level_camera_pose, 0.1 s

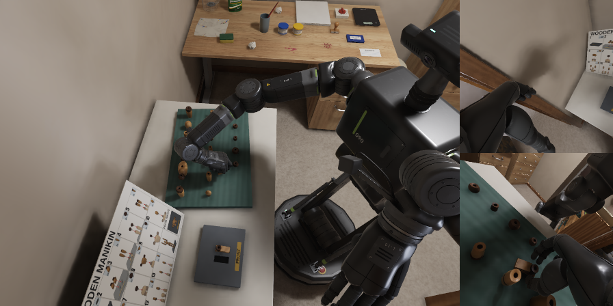R -56 1002 590, 4 100 1, 99 -4 15, 30, tips 15 23 124, 24 70 125, 6 67 126, -10 40 66, -21 39 60. L 193 523 94, 0 100 0, 58 0 81, 96, tips 15 12 123, 21 -106 124, 4 -106 125, -13 -107 122, -28 -104 102. Base. Camera 1050, -1 83 55, 100 1 0
R486750397504600501599496515030t500500500i500500500m500500500r500500500l500500500 L548631274500600500558500581096t500500500i500500500m500500500r500500500l500500500 B500500500

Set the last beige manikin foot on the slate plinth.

R486753398504600501599496514023t500504500i500496500m500494500
